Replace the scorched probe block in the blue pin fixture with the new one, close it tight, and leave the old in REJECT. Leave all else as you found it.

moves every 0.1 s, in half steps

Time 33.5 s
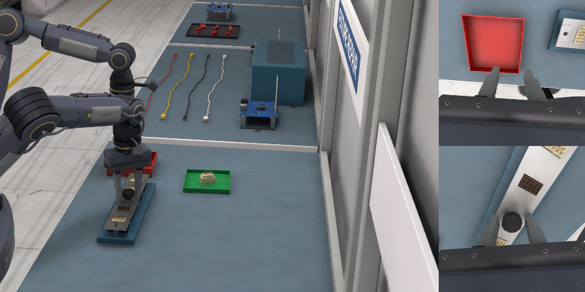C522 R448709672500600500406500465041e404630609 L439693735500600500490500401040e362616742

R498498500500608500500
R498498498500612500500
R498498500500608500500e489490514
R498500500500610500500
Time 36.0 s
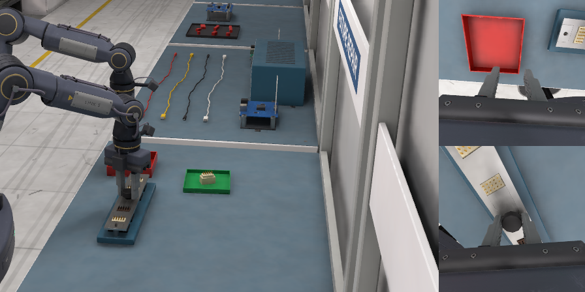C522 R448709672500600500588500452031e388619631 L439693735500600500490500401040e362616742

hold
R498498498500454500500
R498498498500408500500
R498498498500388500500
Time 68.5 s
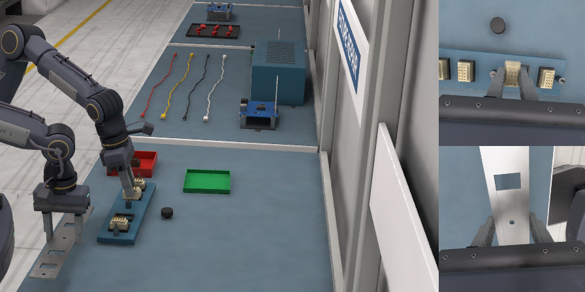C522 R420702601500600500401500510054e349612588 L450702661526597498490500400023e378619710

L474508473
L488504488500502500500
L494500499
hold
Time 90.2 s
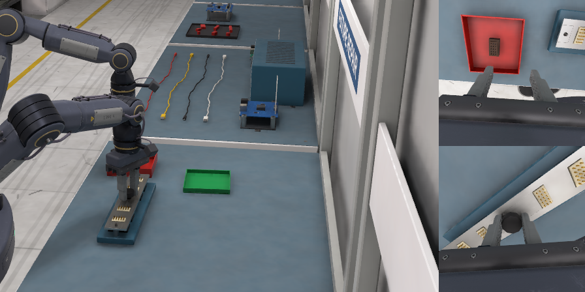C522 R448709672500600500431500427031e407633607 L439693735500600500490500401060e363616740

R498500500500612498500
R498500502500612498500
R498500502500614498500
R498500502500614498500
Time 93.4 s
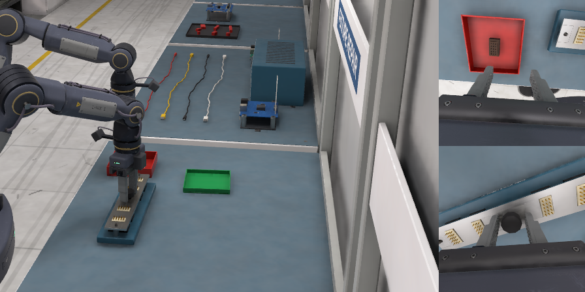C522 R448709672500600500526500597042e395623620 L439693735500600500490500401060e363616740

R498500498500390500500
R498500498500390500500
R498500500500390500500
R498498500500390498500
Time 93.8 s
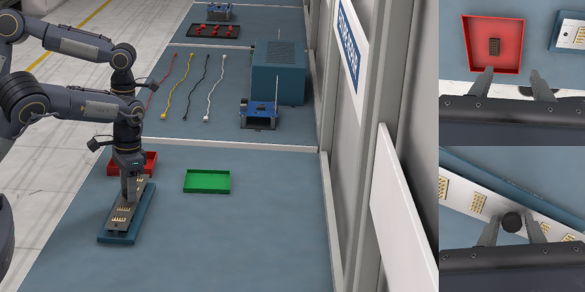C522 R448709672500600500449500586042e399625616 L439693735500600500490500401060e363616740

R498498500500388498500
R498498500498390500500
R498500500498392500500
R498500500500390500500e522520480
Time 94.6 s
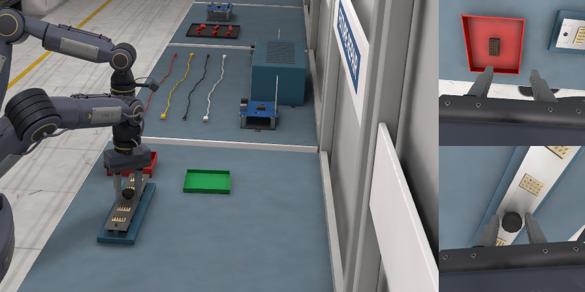C522 R448709672500600500417500444042e406632608 L439693735500600500490500401060e363616740

R498500500500390500500
R498500498500390500500
R498500498500388500500e521526484
R498498500500398500460
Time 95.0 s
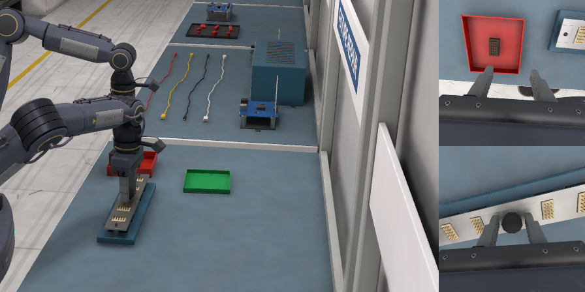C522 R448709672500600500484500401042e410636605 L439693735500600500490500401060e363616740

R498498500500428500500
R498498500500460498500
R498498500500486498500
hold
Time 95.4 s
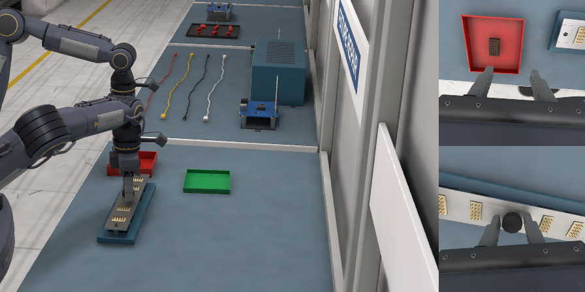C522 R448709672501600500520500402031e411638603 L439693735500600500490500401060e363616740

hold
hold
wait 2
R498500500500546500500
R498500500500592500500
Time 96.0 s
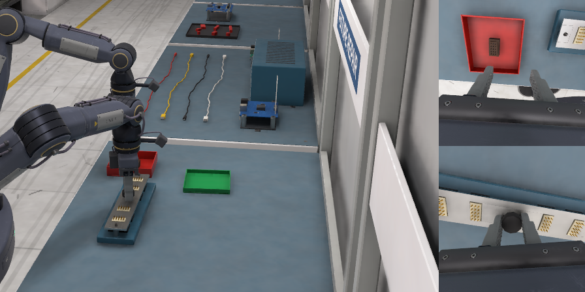C522 R448709672501600500508500400030e411637604 L439693735500600500490500401060e363616740

R498500500500612500500
R498500500500614500500
R498500500500614500500e487486514
R498500500502612500500
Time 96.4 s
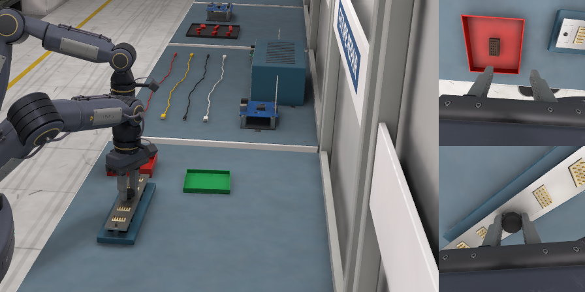C522 R448709672500600500431500427030e407633607 L439693735500600500490500401060e363616740

R498500500502612500500
R498500500500614500500
R498500500500612500500
R498500500500614500500
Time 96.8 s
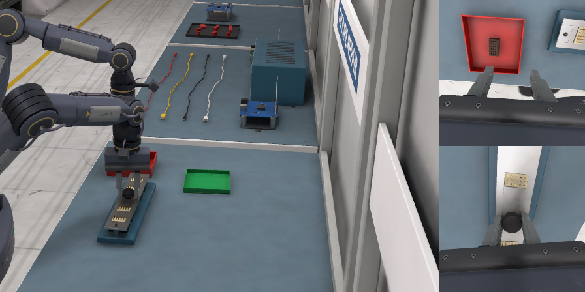C522 R448709672500600500400500502030e403629611 L439693735500600500490500401060e363616740

R498500500500612498500
R498500500500614498500
R498500500500614498500
R498500500500612498500e489490516
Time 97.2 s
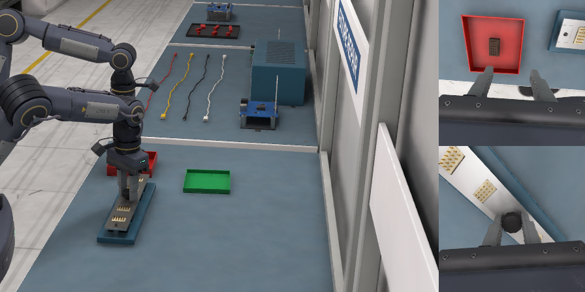C522 R448709672500600500434500576030e399626615 L439693735500600500490500401060e363616740

R498500500500612498500
R498500500500612498500
R498500500500612498500
R498500500500612498500
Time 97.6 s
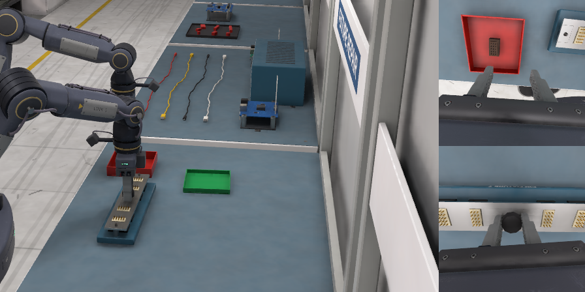C522 R448709672500600500510500599030e396623619 L439693735500600500490500401060e363616740

R498500500500614500500
R498500500500612498500
R498500500500614498500
R498500500500612498500
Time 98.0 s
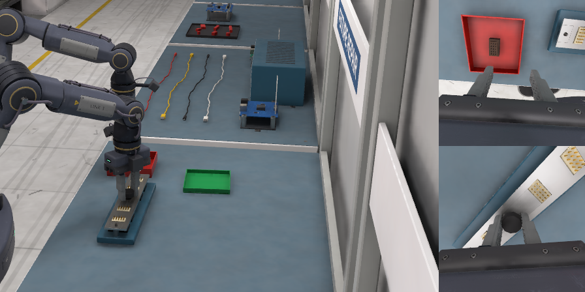C522 R448709672500600500581500559030e393621624 L439693735500600500490500401060e363616740

R498500500500614498500
R498498500500612498500
R498498500500612498500e488498522
R498498500500604498511
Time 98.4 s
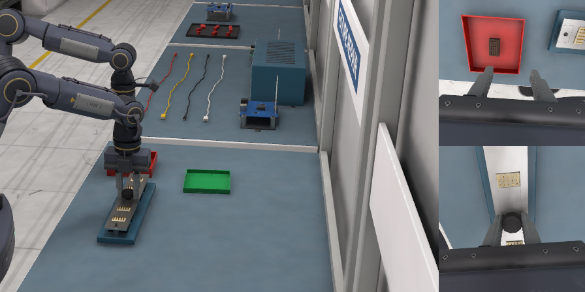C522 R448709672500600500598500480030e389620629 L439693735500600500490500401060e363616740

R498498500500558498500
R498498500500504498500
R498498500500448498500
R498498498500410498500
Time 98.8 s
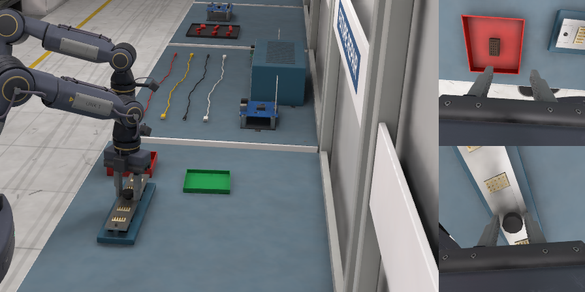C522 R448709672500600500595500470041e389620630 L439693735500600500490500401060e363616740

R500500498500392500500
R500500498498390500500
R500500500498390500500
R498498500500392500500
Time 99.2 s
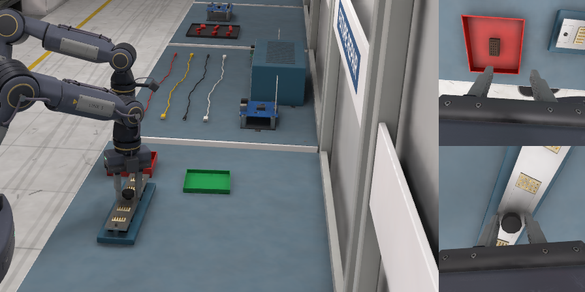C522 R448709672500600499588500547041e392621625 L439693735500600500490500401060e363616740

R498498498500388500500
R498498498500390500500
R498498500500392500500
R498500500500390500500
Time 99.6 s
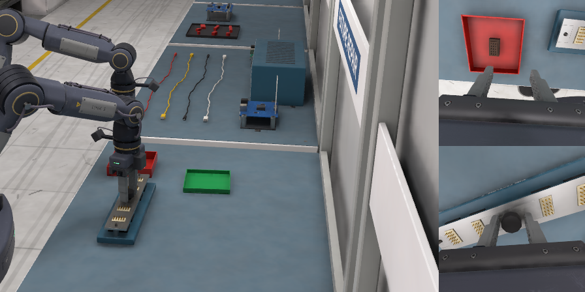C522 R448709672501600500526500597041e395623620 L439693735500600500490500401060e363616740

R498500498500390500500
R498500498500390500500e523516476
R498498500498390500500
R498498500498390500500
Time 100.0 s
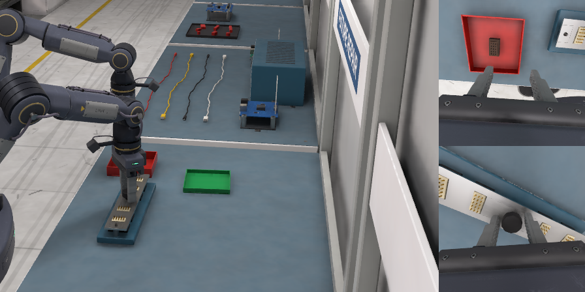C522 R448709672500600500448500585041e399625615 L439693735500600500490500401060e363616740

R498498500500390500500
R498500498500390500500
R498500498500390500500
R498498500500390500500
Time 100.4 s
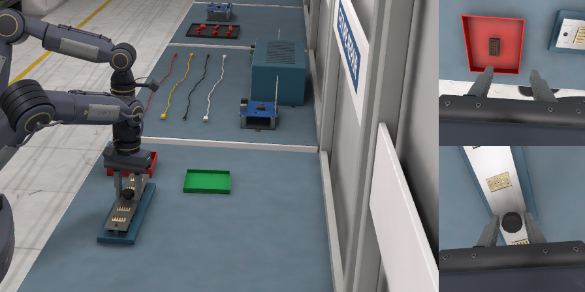C522 R448709672500600500402500522041e402628612 L439693735500600500490500401060e363616740

R498498500500390500500
R498498500498392500500
R498500500500392500500e522522482
R498500500500392500500
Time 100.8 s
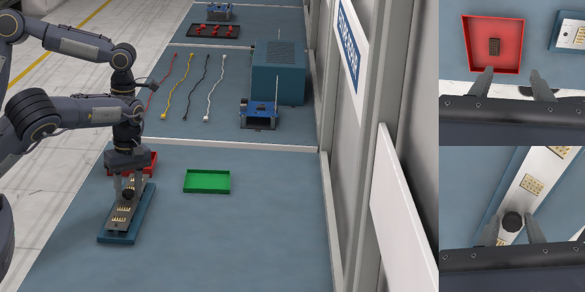C522 R448709672500600500417500444041e406632608 L439693735500600500490500401060e363616740

R498500498500390500500
R496498499500390500500
R498500500500392500500
R498498500500396500460
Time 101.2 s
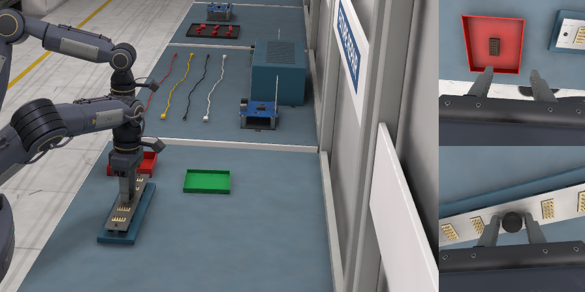C522 R448709672500600500483500401041e410636605 L439693735500600500490500401060e363616740

R498498498500426500500
R498498500500462500500
R498500500500486500500
hold
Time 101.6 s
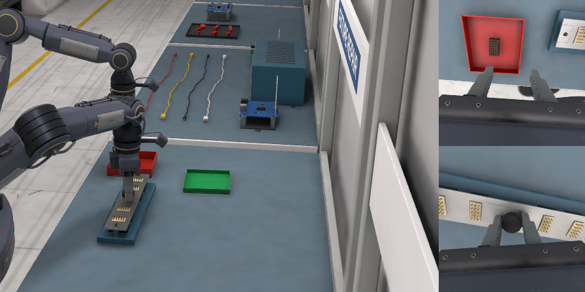C522 R448709672500600500519500402031e411638604 L439693735500600500490500401060e363616740

hold
hold
hold
R498500500500546498500e497496504
R498500500500594498500
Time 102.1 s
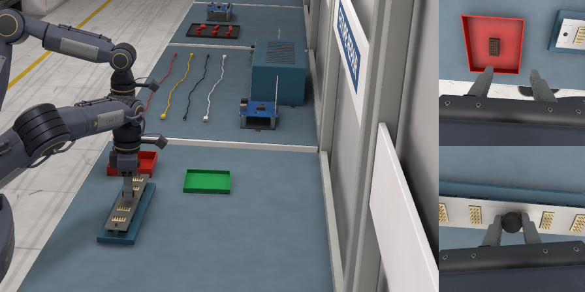C522 R448709672500600500497500400031e411638604 L439693735500600500490500401060e363616740

R498500500500612500500
R498500500500610500500
R498500500500614498500
R498500500500612498500
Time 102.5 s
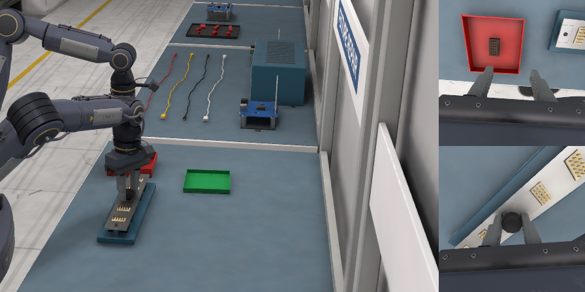C522 R448709672500600500424500435031e407633607 L439693735500600500490500401060e363616740

R498500500500614500500
R498500500500614500500e487486516
R498500500500614500500
R498498500500610500500
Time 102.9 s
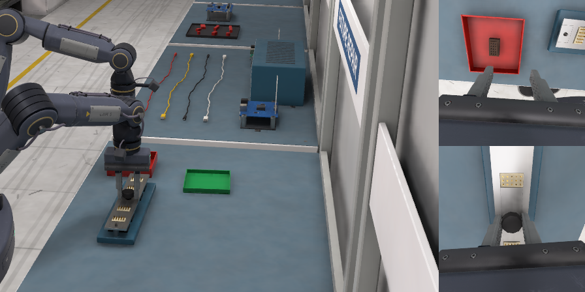C522 R448709672500600500401500512031e403629611 L439693735500600500490500401060e363616740

R498498500500614500500
R498500500500612500500
R498500500500612500500
R498500500500614500500
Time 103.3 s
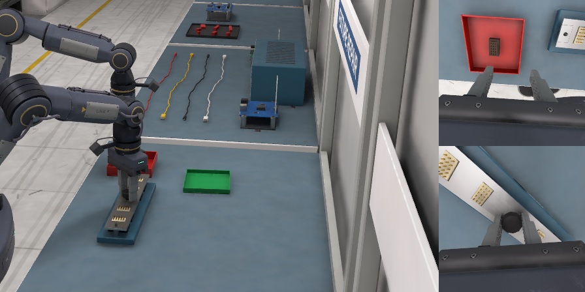C522 R448709672500600500442500581031e400626615 L439693735500600500490500401060e363616740

R498498500500612500500e489492516
R498498500500614500500
R498498500500612500500
R498498500500612500500
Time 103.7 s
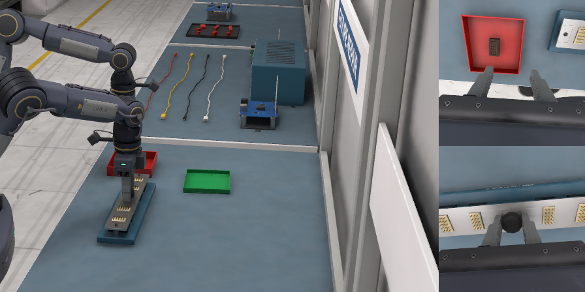C522 R448710672500600500521500598031e396623619 L439693735500600500490500401060e363616740

R498498500500614500500
R498498500500614500500
R498498500500612500500
R498498500500612500500
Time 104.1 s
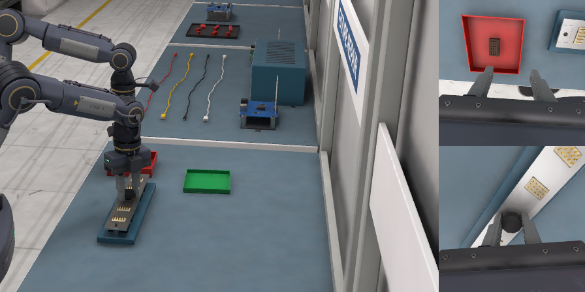C522 R448710672500600500586500551031e393621624 L439693735500600500490500401060e363616740

R498498500500614500500
R498498500500614500500
R498498500500612500500
R498498500500602500511e490498521
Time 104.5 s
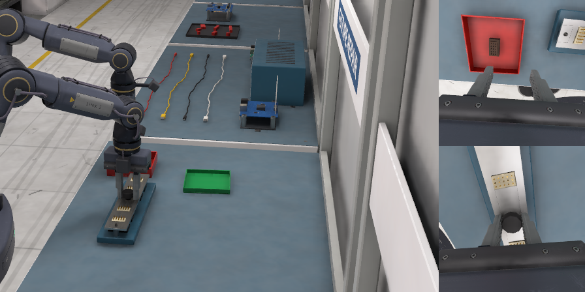C522 R448710672500600500595500470031e389620630 L439693735500600500490500401060e363616740

R498498500500560500500
R498498500500504500500
R498500498500448500500
R498500498500410500500
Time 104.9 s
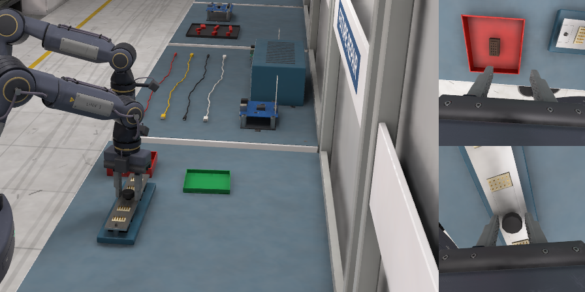C522 R448710672500600500598500479042e389620630 L439693735500600500490500401060e363616740

R498498498500392500500
R498498498500390500500
R498500498500392500500
R498500500500390500500
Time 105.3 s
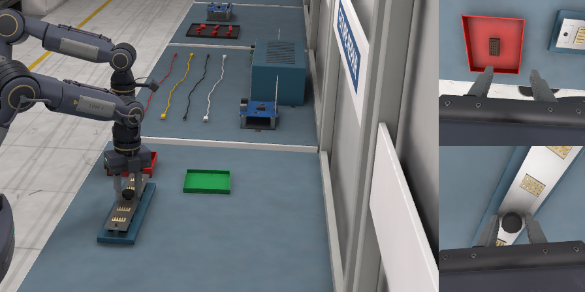C522 R448710672500600500583500556042e392621625 L439693735500600500490500401060e363616740

R498498500500390500500
R498498500500390500500
R498498498500390500500
R498500498500390500500
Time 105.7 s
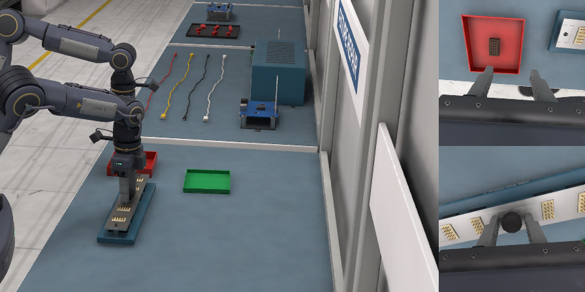C522 R448709672500600500517500599042e395623620 L439693735500600500490500401060e363616740

R498500500500390500500e521514475
R498500500500388500500
R498498498500392500500
R498498500500390500500
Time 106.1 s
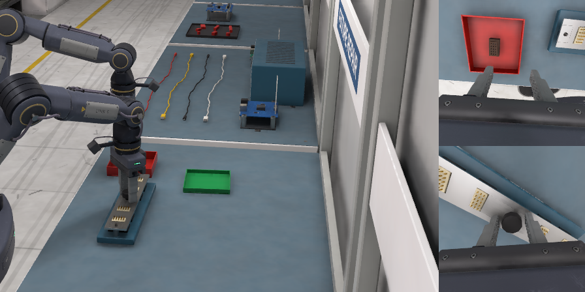C522 R448710672500600500440500580042e399625615 L439693735500600500490500401060e363616740

R498498500500390500500
R498500500500390500500
R498500500500390500500
R498500500500392500500
